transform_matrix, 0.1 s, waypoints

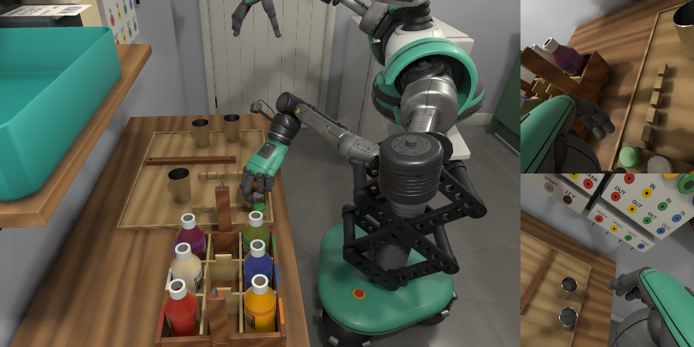R 484 -4 371, 0 0 -100, 100 0 0, 96, tips 15 -12 123, 21 106 124, 4 106 125, -13 107 122, -28 104 102. L 422 334 81, -1 0 -100, -54 -84 0, 42, tips 15 -18 124, 23 -75 125, 6 -75 125, -10 -40 66, -21 -39 60. Base. Camera 299 1026 641, 14 -80 -58, -99 -17 0
right matrix: 0.000 1.000 -0.002 0.484 1.000 0.000 0.000 -0.004 0.000 -0.002 -1.000 0.371; gripper: 0.096; thumb: 0.015 -0.012 0.123; index: 0.021 0.106 0.124; middle: 0.004 0.106 0.125; ring: -0.013 0.107 0.122; little: -0.028 0.104 0.102
left matrix: 0.842 -0.540 -0.005 0.422 -0.540 -0.842 0.003 0.334 -0.006 0.000 -1.000 0.081; gripper: 0.042; thumb: 0.015 -0.018 0.124; index: 0.023 -0.075 0.125; middle: 0.006 -0.075 0.125; ring: -0.010 -0.040 0.066; little: -0.021 -0.039 0.060
base: 0.000 0.000 0.000

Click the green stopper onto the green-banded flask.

right matrix: 0.000 1.000 -0.001 0.483 1.000 0.000 0.001 -0.003 0.001 -0.001 -1.000 0.371
left matrix: 0.842 -0.539 -0.004 0.421 -0.539 -0.842 0.001 0.332 -0.004 0.001 -1.000 0.065; gripper: 0.036; thumb: 0.015 -0.025 0.123; index: 0.023 -0.072 0.124; middle: 0.006 -0.073 0.124; ring: -0.010 -0.040 0.065; little: -0.021 -0.039 0.059
